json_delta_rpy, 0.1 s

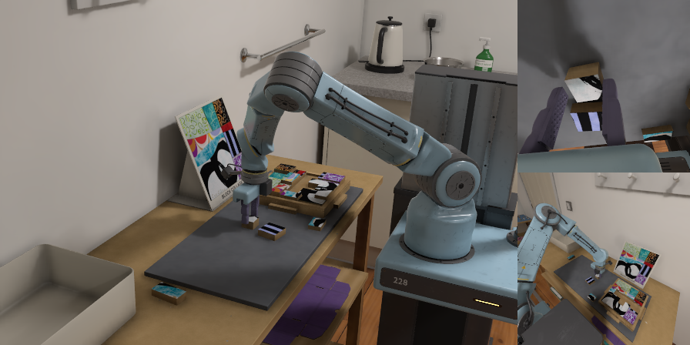R 61 -460 44, 0 0 -100, -100 3 0, 40. Camera 1424 166 757, -85 -38 -37, -42 91 3

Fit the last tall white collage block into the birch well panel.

{"arm": {"grip": 0.39}}
